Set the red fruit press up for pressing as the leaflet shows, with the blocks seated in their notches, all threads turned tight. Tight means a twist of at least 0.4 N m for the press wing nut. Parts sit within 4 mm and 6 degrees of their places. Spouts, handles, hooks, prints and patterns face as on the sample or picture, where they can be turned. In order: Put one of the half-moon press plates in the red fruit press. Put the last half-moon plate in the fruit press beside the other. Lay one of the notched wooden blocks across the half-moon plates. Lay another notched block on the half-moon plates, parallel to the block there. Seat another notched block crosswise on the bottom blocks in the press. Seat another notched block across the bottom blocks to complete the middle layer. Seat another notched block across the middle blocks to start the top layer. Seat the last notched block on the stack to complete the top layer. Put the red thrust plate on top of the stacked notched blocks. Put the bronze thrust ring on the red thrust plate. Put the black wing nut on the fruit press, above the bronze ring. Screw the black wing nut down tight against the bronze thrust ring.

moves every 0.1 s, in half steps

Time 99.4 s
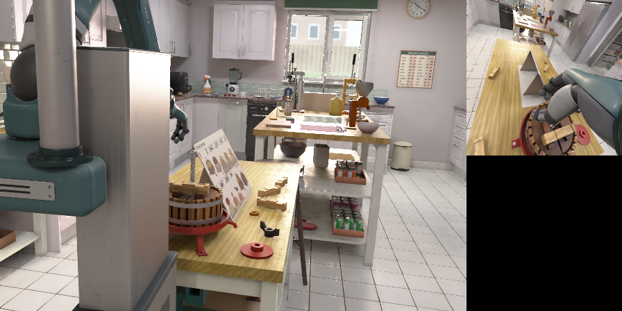C512 R453559568473591532576499566034t515522624i522571625m504572625e431439486

R496490507506510509500
R497494504505506505500
hold
hold
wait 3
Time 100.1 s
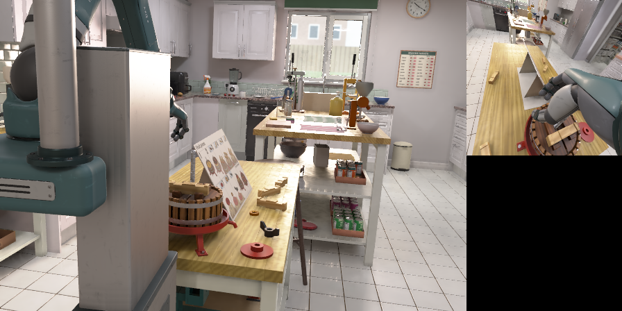C512 R452558569471589535578500563034t515522624i522571625m504572625e430439485

B501500500
B506500498
B515500494
R498500502 B524500489
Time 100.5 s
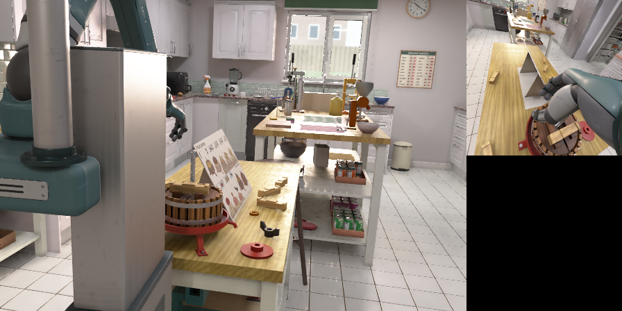C512 R450558569472589535579500562034t515522624i522571625m504572625e428439486

B533500485
B542499482
B549499479
R498500500 B556499478
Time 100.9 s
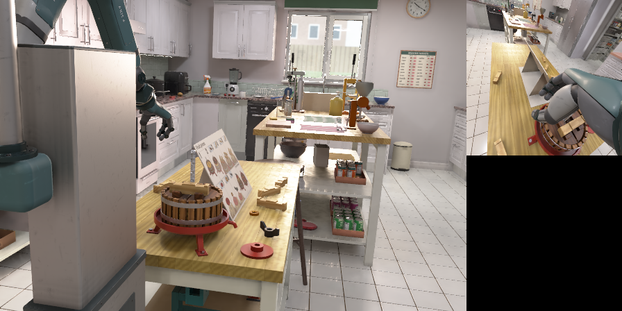C512 R439558571474589537582500557034t515522624i522571625m504572625e414439488

B561499476
B566498473
B568498471
B571498471
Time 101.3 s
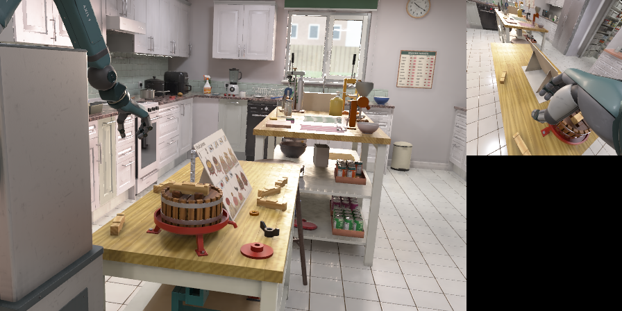C512 R421558574477589539586500550034t515522624i522571625m504572625e390439494

B571498472
B571498471
B568498472
B564498474
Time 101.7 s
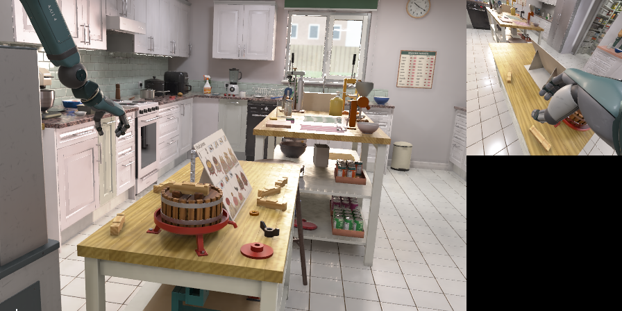C512 R403558579481589541590500543034t515522624i522571625m504572625e365439502

B560499476
B555499479
B548499480
B540499483
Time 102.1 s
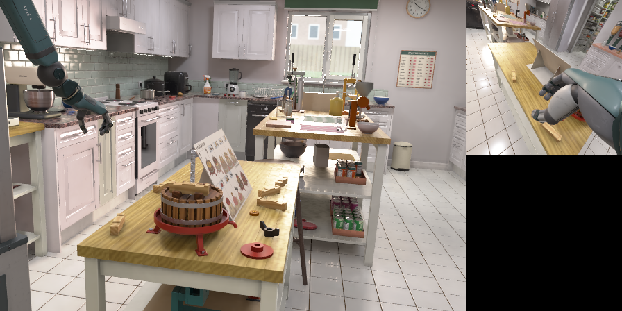C512 R389558584483589542593500537034t515522624i522571625m504572625e346439510

B532499487
R502500500 B523499491
B514500495
B505500497
